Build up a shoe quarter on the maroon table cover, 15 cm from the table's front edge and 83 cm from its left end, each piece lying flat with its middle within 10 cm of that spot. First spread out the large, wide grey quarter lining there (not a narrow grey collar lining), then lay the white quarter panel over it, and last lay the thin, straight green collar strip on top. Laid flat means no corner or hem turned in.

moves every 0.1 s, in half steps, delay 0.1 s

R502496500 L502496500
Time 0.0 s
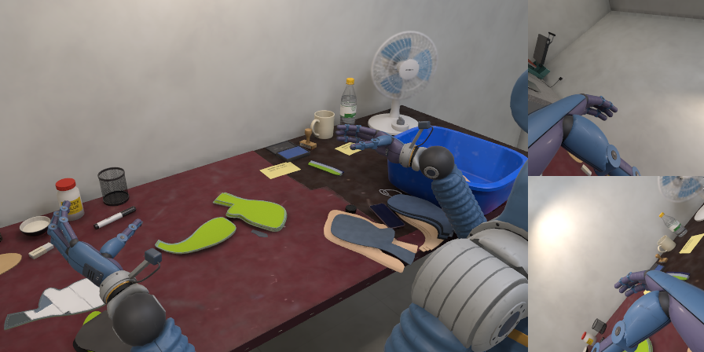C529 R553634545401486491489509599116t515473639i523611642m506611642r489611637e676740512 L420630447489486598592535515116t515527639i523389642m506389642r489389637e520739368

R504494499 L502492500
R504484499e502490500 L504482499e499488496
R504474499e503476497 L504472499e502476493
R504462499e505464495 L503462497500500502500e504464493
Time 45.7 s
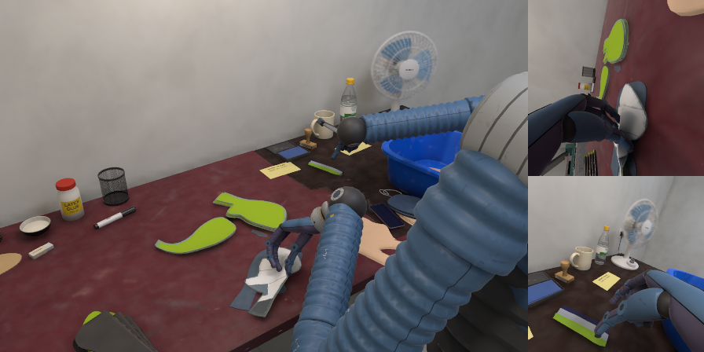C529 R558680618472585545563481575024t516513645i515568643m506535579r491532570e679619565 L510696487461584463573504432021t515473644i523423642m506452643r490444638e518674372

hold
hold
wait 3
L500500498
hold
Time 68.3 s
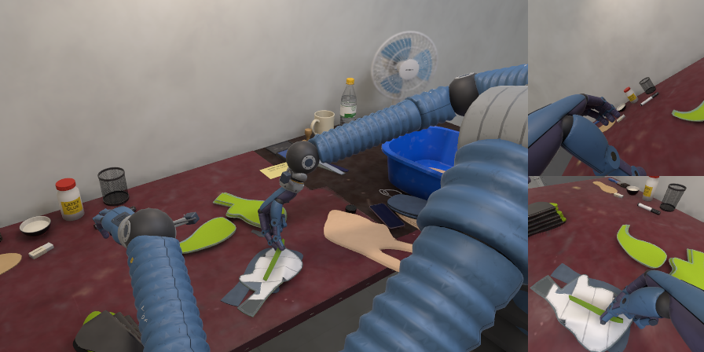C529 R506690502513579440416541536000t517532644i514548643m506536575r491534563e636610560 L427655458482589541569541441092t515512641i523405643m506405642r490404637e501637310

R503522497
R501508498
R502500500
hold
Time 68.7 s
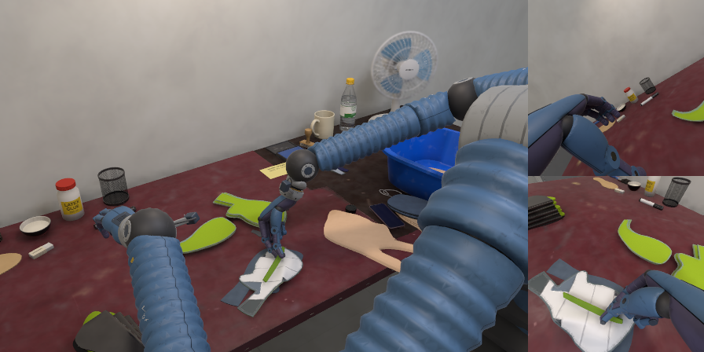C529 R506695501513579440416541537000t517532644i514548643m506536575r491534563e635612558 L427655458482589541569541441092t515512641i523405643m506405642r490404637e501637310

hold
R502496500
Rt498504500i501496498m501499498r500499500
R500494500t498495500i500506499m500499501r500499503
R498492500t498485500i499517499m500498504r500498506
R499492502t498482500i500519499m500498505r500499507
R499494502i500516500m500500503r500499505
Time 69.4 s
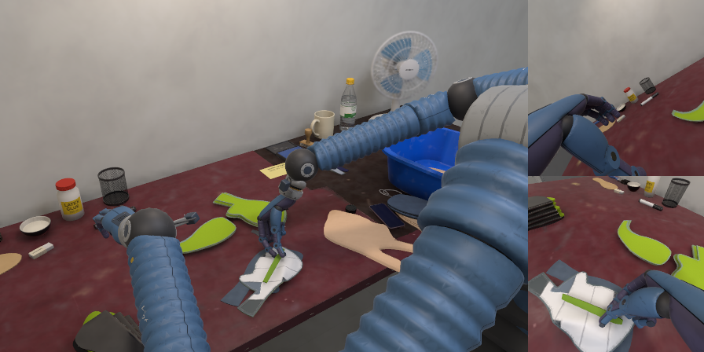C529 R505694502513579440416541537011t516521644i514562642m506533578r491532568e635612558 L427655458482589541569541441092t515512641i523405643m506405642r490404637e501637310

R496494501i501507500m500501502
R496492501
R496490501
R497490503
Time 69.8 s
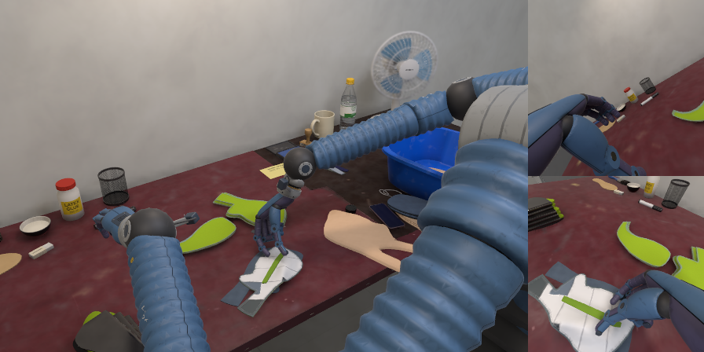C529 R504694502513579440416541537021t516515644i515569642m506533580r491531570e634612558 L427655458482589541569541441092t515512641i523405643m506405642r490404637e501637310

R495488503
R495482503
R495472503
R497460503
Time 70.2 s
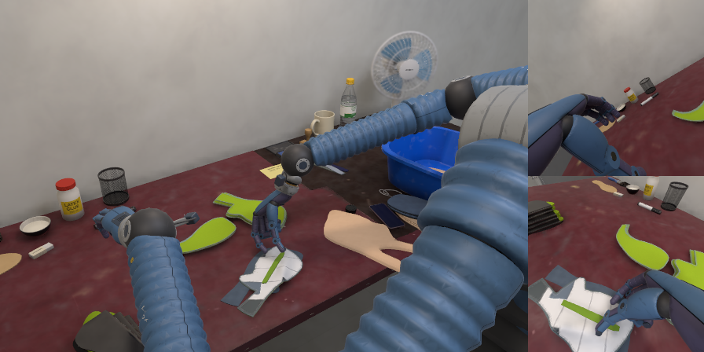C529 R503691503513579440416541537021t516515644i515569642m506533580r491531570e633611558 L427655458482589541569541441092t515512641i523405643m506405642r490404637e501637310

R501444504e497472511
R510428506503502503500e509462520
R520414514507508511500e530456529
R534412518510512516500
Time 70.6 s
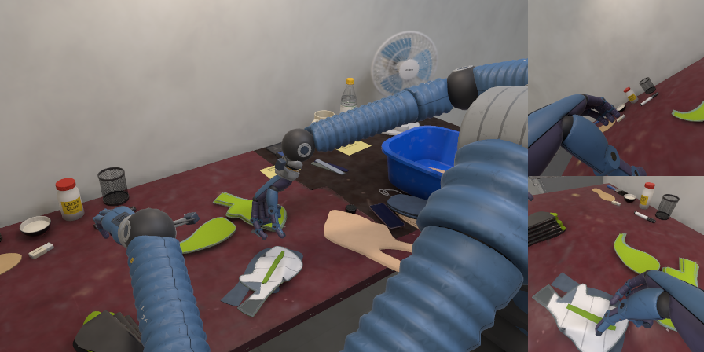C529 R503679504510580441416539538021t516515644i515569642m506533580r491531571e634605561 L427655458482589541569541441092t515512641i523405643m506405642r490404637e501637310

R544416528516516521500
R551430530516520523500
R552442534517520525500
R554454536517520525500
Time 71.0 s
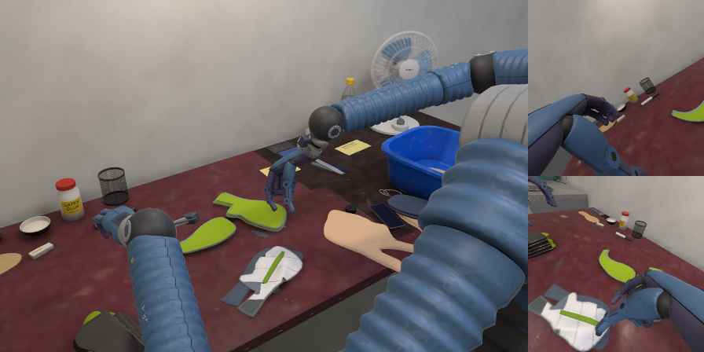C529 R511663511490586451417521553021t516515644i515569642m506533580r491531571e649598569 L427655458482589541569541441092t515512641i523405643m506405642r490404637e501637310

R557460537519520524500e585514511
R562468540519520524500e588520506
R564472541517520525500e591528500
R565476543516518523500e589532494
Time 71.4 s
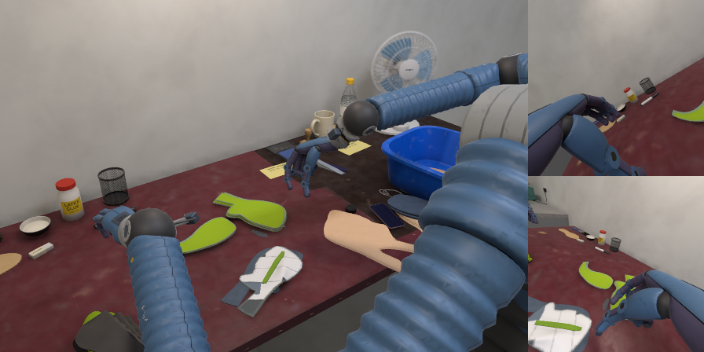C529 R521656520468588465425498566021t516515644i515569642m506533580r491531571e668600572 L427655458482589541569541441092t515512641i523405643m506405642r490404637e501637310

R560478542516516521500m500501501e582528491
R553482536512514515500e570520492
R542486528507510511500t499498499
R528490520504506507500
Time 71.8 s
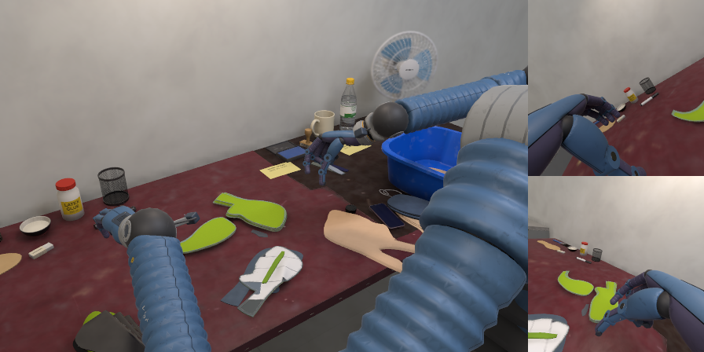C529 R532652529453586478434482573021t516515644i515569642m506534580r491531571e686605571 L427655458482589541569541441092t515512641i523405643m506405642r490404637e501637310

R513494509503502503500
R504498501
hold
Rt499497500m501500500
